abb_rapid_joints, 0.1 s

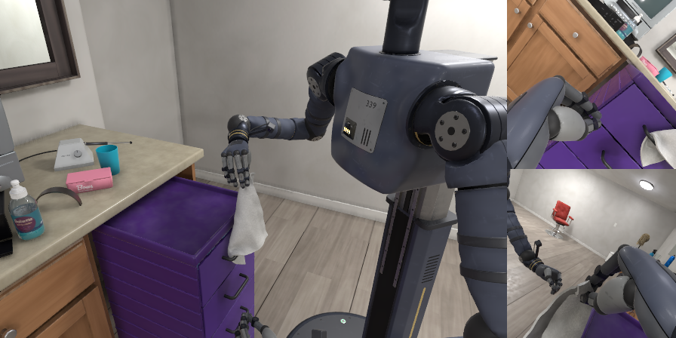R joints -25 41 18 127 109 -66 -55, 326 -197 288, 8 59 -81, 39 72 56, 0, tips 15 36 125, 21 51 126, 8 51 127, -12 47 121, -28 49 109. L joints 5 33 -54 73 5 38 104, 403 61 67, 1 -100 -9, -100 0 -4, 0, tips 15 -44 124, 21 -54 126, 4 -50 125, -13 -51 122, -28 -53 109. Torso joints 736. Camera 577 597 738, -29 -85 -44, -94 33 0
T_ROB_R: MoveAbsJ [-25.1,41.3,17.6,127.5,108.9,-65.8,-54.8], vmax, fine, tool0;
T_ROB_R: g_MoveTo 0.2;
T_ROB_R: Set_thumb [14.9,36.0,125.5];
T_ROB_R: Set_index [20.6,51.1,125.8];
T_ROB_R: Set_middle [7.9,51.2,127.4];
T_ROB_R: Set_ring [-12.5,47.3,121.2];
T_ROB_R: Set_little [-27.9,49.3,109.2];
T_ROB_L: MoveAbsJ [5.2,33.0,-53.8,72.6,5.4,37.9,104.3], vmax, fine, tool0;
T_ROB_L: g_MoveTo 0.0;
T_ROB_L: Set_thumb [15.4,-43.9,124.5];
T_ROB_L: Set_index [21.3,-54.3,125.8];
T_ROB_L: Set_middle [3.8,-50.5,125.2];
T_ROB_L: Set_ring [-12.8,-51.3,121.8];
T_ROB_L: Set_little [-27.9,-52.5,109.1];
Set_torso [735.8];

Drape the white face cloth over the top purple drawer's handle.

T_ROB_R: g_MoveTo 0.0;
T_ROB_R: Set_thumb [18.8,71.4,108.2];
T_ROB_R: Set_index [19.4,31.4,116.3];
T_ROB_R: Set_middle [5.5,38.4,120.2];
T_ROB_R: Set_ring [-12.5,47.1,121.1];
T_ROB_R: Set_little [-27.9,49.2,109.2];
T_ROB_L: g_MoveTo 0.2;
T_ROB_L: Set_thumb [15.4,-47.4,123.4];
T_ROB_L: Set_index [21.0,-51.2,124.8];
T_ROB_L: Set_middle [4.1,-50.5,124.6];
T_ROB_L: Set_ring [-12.7,-51.4,121.7];
T_ROB_L: Set_little [-27.7,-53.4,109.0];
